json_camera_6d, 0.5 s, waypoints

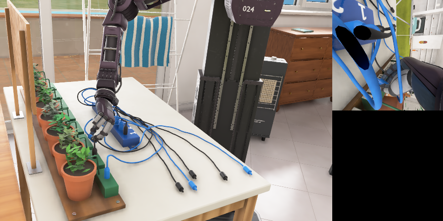R -221 78 979, -57 81 -13, 66 36 -66, 9, tips 13 29 105, 20 50 105, 5 50 106, -8 36 48, -18 35 44. Base. Camera 536, 9 -91 -40
{"arm": {"position": [-0.221, 0.078, 0.979], "rotation": [0.487, 0.460, 0.742, 0.662, 0.360, -0.658], "gripper": 0.009, "thumb": [0.013, 0.029, 0.105], "index": [0.020, 0.050, 0.105], "middle": [0.005, 0.050, 0.106], "ring": [-0.008, 0.036, 0.048], "little": [-0.018, 0.035, 0.044]}, "base": [0.000, 0.000, 0.000]}

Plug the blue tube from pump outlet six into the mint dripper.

{"arm": {"position": [-0.225, 0.083, 0.978], "rotation": [0.487, 0.462, 0.742, 0.661, 0.360, -0.658], "gripper": 0.000, "thumb": [0.014, 0.044, 0.100], "index": [0.019, 0.043, 0.103], "middle": [0.005, 0.043, 0.102], "ring": [-0.008, 0.034, 0.051], "little": [-0.018, 0.034, 0.046]}, "base": [0.000, 0.000, 0.000]}
